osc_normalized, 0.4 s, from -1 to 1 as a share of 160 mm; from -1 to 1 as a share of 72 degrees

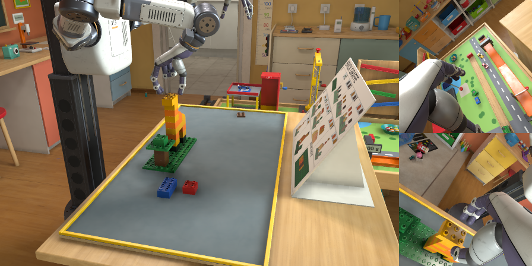R 463 -379 206, 0 0 -100, -100 2 0, 46, tips 15 16 124, 24 77 125, 7 77 125, -10 40 61, -22 40 55. L 538 301 338, 0 0 -100, -100 0 0, 96, tips 15 12 123, 21 -106 124, 4 -106 125, -13 -107 122, -28 -104 102. Camera 807 -1339 517, -24 88 -40, 97 25 -1

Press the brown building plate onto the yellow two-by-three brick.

[-0.003, 0.002, 0.108, 0.000, 0.000, 0.000, 0.07, -0.001, 0.007, 0.000, 0.000, 0.000, 0.000, 0.000, 0.000, 0.000, 0.001, -0.002, 0.014, 0.006, -0.005, 0.025, 0.000, 0.001, 0.000, 0.000, 0.000, 0.000, -1.00, 0.000, 0.000, 0.000, 0.000, 0.000, 0.000, 0.000, 0.000, 0.000, 0.000, 0.000, 0.000, 0.000, 0.000, 0.000]
